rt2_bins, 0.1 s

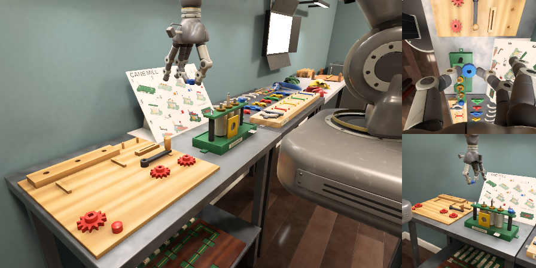R 577 -92 264, 0 0 -100, 100 1 0, 28, tips 0 -27 175, 30 95 176, 0 25 178, -30 102 174. Base. Camera 26 496 384, 61 -70 -37, -75 -66 0

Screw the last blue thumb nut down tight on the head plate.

0 122 121 124 129 127 141 232 128 128 128 128 128 128 128 128 128 128 128 128 128 128 128
